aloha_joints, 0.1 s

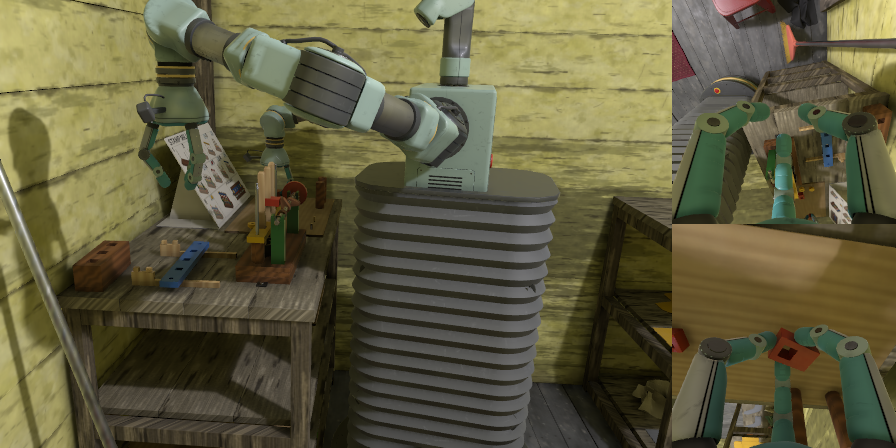R joints 93 44 -109 61 -107 90 -89, 597 -409 826, 0 0 -100, -22 -97 0, 25, tips 0 -17 144, 20 9 145, -21 10 145. L joints 131 69 -113 92 -124 133 2, 429 478 1060, 0 0 -100, 87 50 0, 34, tips 0 25 146, 22 -13 146, -22 -13 147. Torso joints 300. Base. Camera -33 1277 1253, 23 -93 -29, -97 -25 3
[2.287, 1.210, -1.972, 1.601, -2.172, 2.318, 0.043, 0.24, 0.000, 0.025, 0.146, 0.022, -0.013, 0.146, -0.022, -0.013, 0.147, 1.615, 0.769, -1.901, 1.057, -1.860, 1.575, -1.549, 0.18, 0.000, -0.017, 0.144, 0.020, 0.009, 0.145, -0.021, 0.010, 0.145, 0.300, 0.000, 0.000, 0.000]

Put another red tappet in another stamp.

[2.286, 1.210, -1.972, 1.601, -2.172, 2.317, 0.043, 0.24, 0.000, 0.024, 0.146, 0.022, -0.012, 0.146, -0.021, -0.013, 0.147, 1.745, 0.784, -1.902, 1.269, -1.905, 1.688, -1.258, 0.08, 0.000, -0.013, 0.142, 0.002, 0.005, 0.137, -0.003, 0.007, 0.138, 0.300, 0.000, 0.000, 0.000]
